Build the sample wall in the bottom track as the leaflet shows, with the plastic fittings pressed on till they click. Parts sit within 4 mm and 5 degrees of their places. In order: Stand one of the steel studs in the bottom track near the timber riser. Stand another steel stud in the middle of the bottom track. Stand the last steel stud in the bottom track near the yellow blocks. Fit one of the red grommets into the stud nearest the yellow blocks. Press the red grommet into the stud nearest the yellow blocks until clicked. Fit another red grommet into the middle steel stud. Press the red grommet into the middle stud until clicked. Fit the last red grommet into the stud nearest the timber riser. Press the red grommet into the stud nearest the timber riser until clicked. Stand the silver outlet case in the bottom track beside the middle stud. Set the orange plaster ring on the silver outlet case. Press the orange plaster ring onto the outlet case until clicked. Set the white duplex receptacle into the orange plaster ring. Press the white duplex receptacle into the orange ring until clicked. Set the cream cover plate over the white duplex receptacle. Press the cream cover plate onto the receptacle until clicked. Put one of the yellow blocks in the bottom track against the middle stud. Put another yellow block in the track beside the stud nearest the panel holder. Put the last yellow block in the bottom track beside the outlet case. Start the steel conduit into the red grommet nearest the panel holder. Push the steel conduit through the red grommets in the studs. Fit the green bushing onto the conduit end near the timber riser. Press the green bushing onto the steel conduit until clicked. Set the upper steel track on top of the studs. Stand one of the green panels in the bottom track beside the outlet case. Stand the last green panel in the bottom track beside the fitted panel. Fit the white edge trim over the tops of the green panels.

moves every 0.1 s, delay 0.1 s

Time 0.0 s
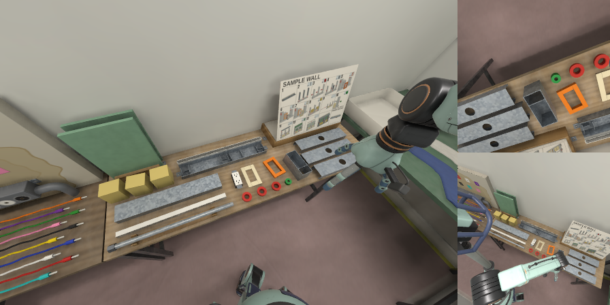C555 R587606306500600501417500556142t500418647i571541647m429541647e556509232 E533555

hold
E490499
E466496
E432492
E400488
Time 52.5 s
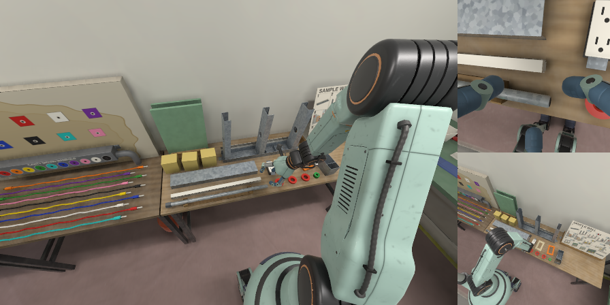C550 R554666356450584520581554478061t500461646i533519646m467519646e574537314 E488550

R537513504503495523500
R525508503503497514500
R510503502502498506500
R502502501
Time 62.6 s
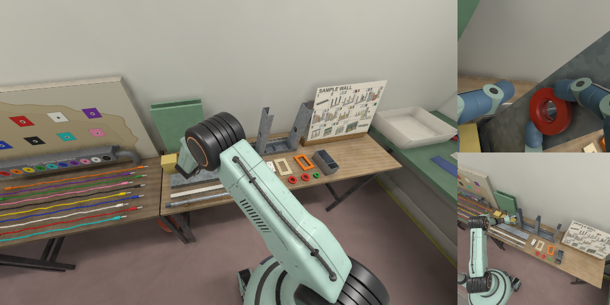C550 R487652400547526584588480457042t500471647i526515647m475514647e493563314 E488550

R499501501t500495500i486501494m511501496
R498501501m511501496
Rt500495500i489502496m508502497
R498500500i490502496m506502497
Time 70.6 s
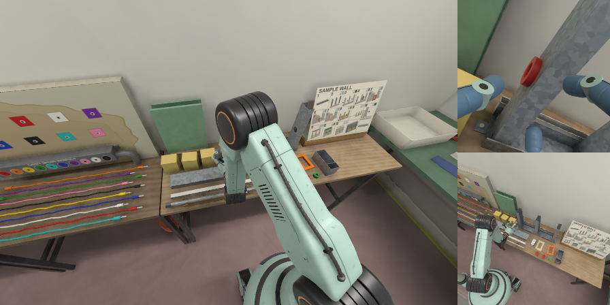C550 R496649382486513598599498514061t500461647i534519647m467519647e508554320 E488550

R534514490494524512500
R550512494496531515500
R560507496499534516500
R565504496501535516500
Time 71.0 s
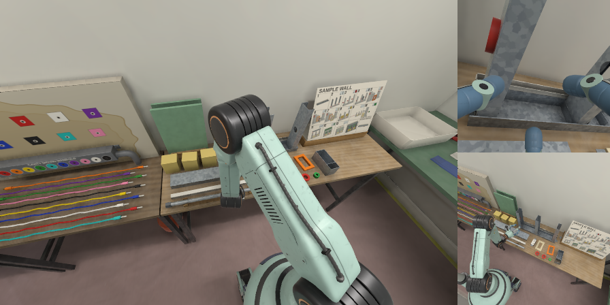C550 R514655378520521596596518476061t500461647i534519647m467519647e506555318 E488550

R565501494504535515500
R563500491506535515500
R562499488509536515500
R558499487510535515500
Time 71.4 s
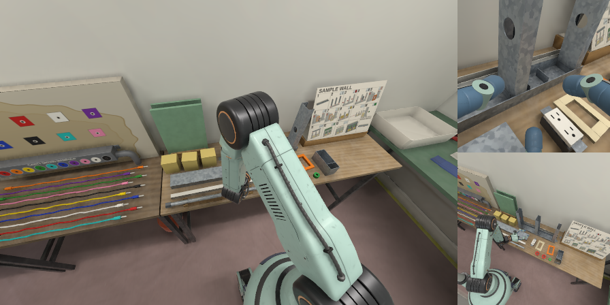C550 R543656374559524577566540437061t500461647i534519647m467519647e512554321 E488550

R554500485512535515500
R549501483513535514500
R542503483514534513500
R537504484516534513500
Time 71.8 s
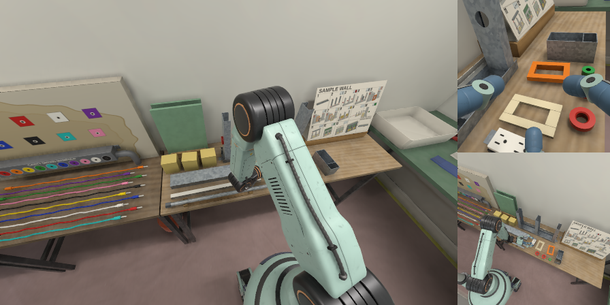C550 R566656366585529545518563425061t500461647i534519647m467519647e521553324 E488550

R531506486517532513500
R527508487518532512500
R521509490519532511500
R515511494519531511500
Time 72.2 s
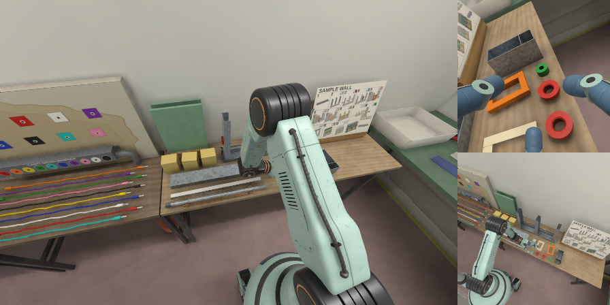C550 R578659360592537514477578442061t500461647i534519647m467519647e527553327 E488550

R510513498519530511500
R508514502520530510500
R504515507520529509500
R501514511519526509500
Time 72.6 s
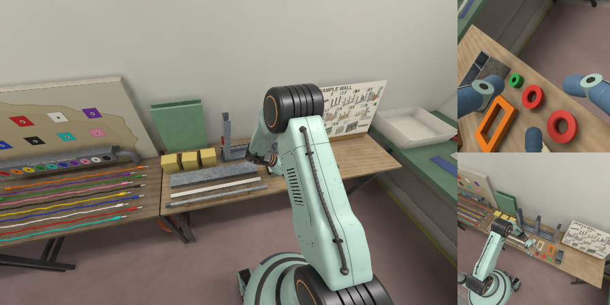C550 R583666358583553483445583491061t500461647i534519647m467519647e537555330 E488550

R499511512515521507500
R499508509510513504500
R500505505505507502500
R500501502502502501500
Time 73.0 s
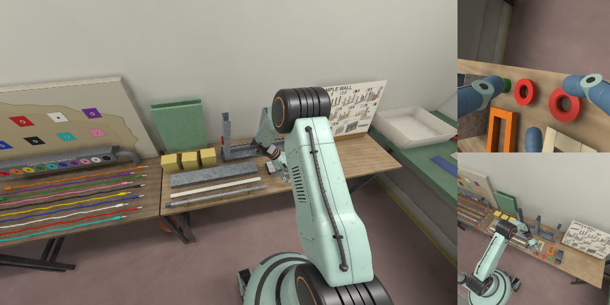C550 R582670362573564474440577522061t500461647i534519647m467519647e541557331 E488550

hold
hold
R502507499
R504514499
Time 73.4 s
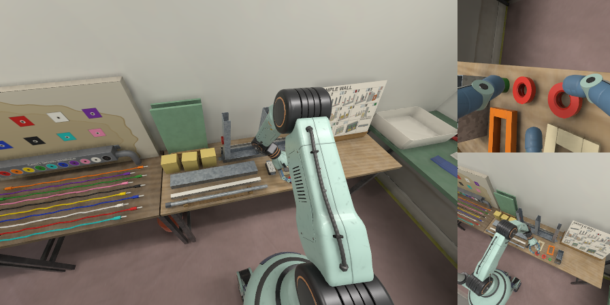C550 R582671362572565474440576524061t500461647i534519647m467519647e541558332 E488550

R505517499
R505516498
R504514498
R503512498
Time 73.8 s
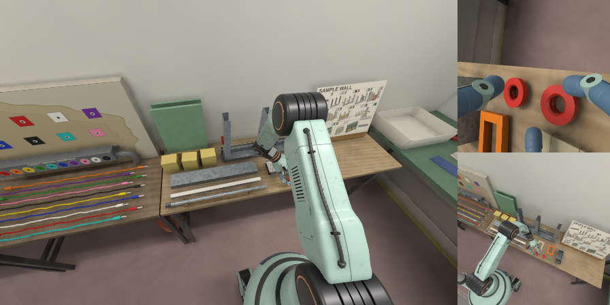C550 R584678362572565474440576524061t500461647i534519647m467519647e542563334 E488550

R503509499
R502506500t500506500i495497500m504498500
R501504500
Rt500506500i495497500m504498500
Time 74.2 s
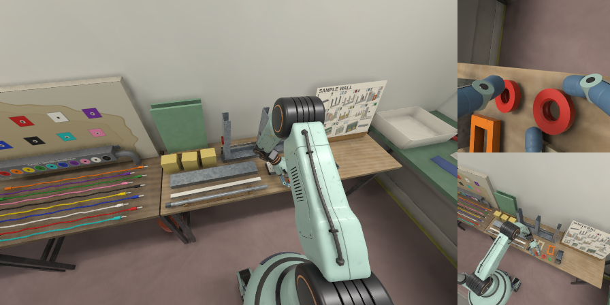C550 R585681361572565474440576524056t500464647i532518647m468518647e543565335 E488550

Rt500506500i495497500m504498500
Ri496498500m504497500
Rm504497500
Rt500503499i496498499m503498499
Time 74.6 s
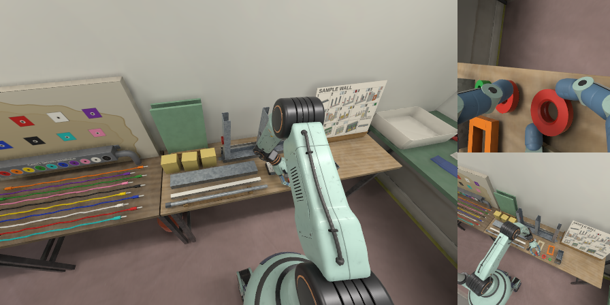C550 R586682361572565474440576524046t500471647i527515647m472516647e543565335 E488550

Rt500500499i497499500m504499500
hold
Rt500499500i497499499
Rm505499499
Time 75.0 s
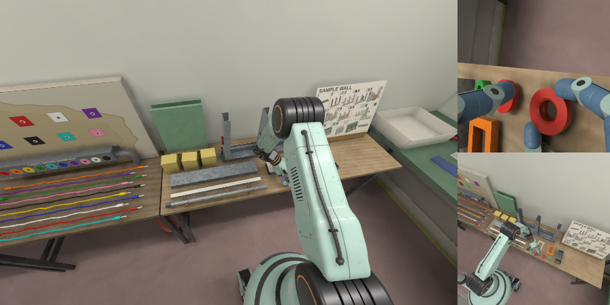C550 R586682361572565474440576524044t500472646i527515647m473515647e543565335 E488550

Ri496499499
Ri495499499m506499499
Rm506499498
hold
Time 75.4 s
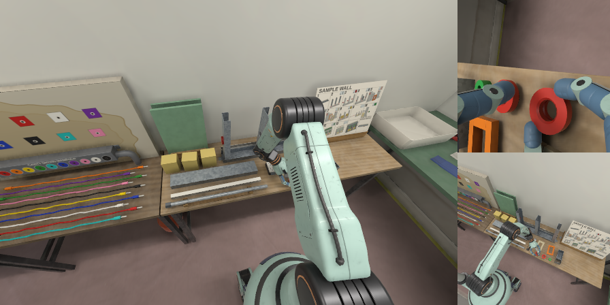C550 R586682361572565474440576524044t500471646i527514647m473514647e543565335 E488550

R500498500i494499498m506499498
R500486500m507499498
R499474499498497500500i493499498
R496472498492488499500
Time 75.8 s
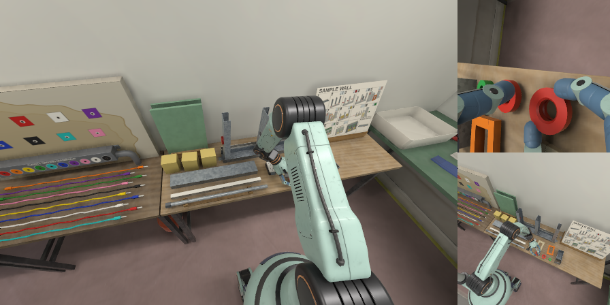C550 R586679361572565474440576524043t500471646i527514647m474514647e543563334 E488550

R492475498486479498500i493499498
R488481500482473497500i492499498m508500498
R486486503481471496500
R484489506480470494500
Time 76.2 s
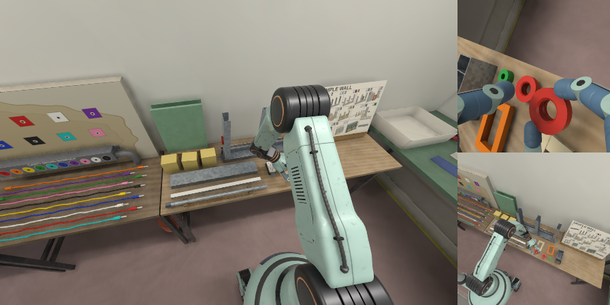C550 R583668361579559484439579493043t500471646i527514647m474514647e538555330 E488550

R482490508481470494500i491499498m509499498
R479490511481469493500
R477490513481469492500
R475491515481469491500i490499497
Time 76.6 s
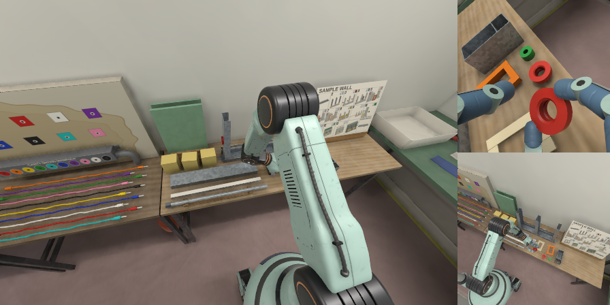C550 R574663366587549509465573441043t500471646i526514647m474515647e528552326 E488550

R473492516481470490500m510499497
R470493517482470489500
R469493518483470488500i490499497
R467493519484470486500m511499497
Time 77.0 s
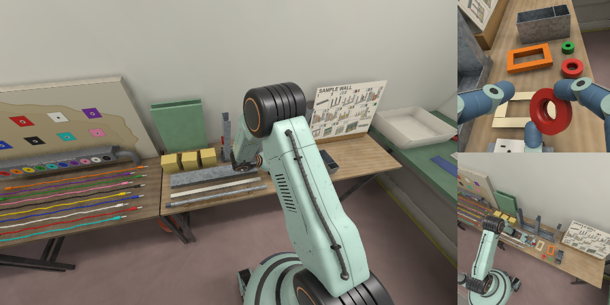C550 R563660373584543532502557418043t500471646i526515647m474515647e522551324 E488550

R466494519485471485500i489499497
R466494519485471484500
R466494520486471483500m512499497
R468493521487471481500i488498497
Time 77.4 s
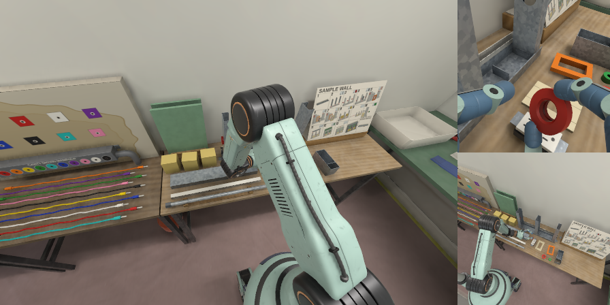C550 R548656382573536558549531419043t500471646i526515647m474515647e516551321 E488550

R472493521488473479500
R480493524489475478500m512498496
R488494529491478478500m513498496
R495495532494485484500i488498497
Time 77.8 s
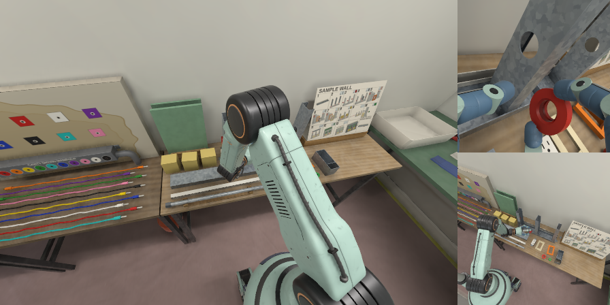C550 R535653394553528580584491447043t500471646i526515647m474515647e515552322 E488550

R498497532497493493500i487498497
R498499529499497498500m513498496
R498500524m514498496
R498500514
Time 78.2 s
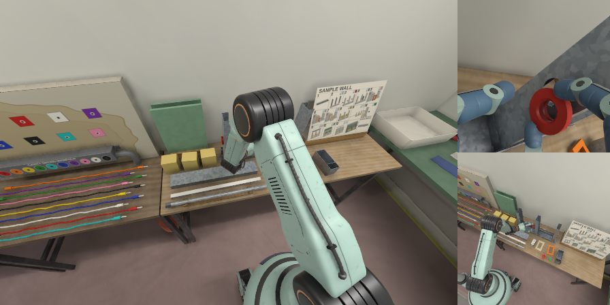C550 R533652407548526584588479457043t500471646i526515647m474514647e518555325 E488550

hold
Ri486498496
Rm515498495
hold
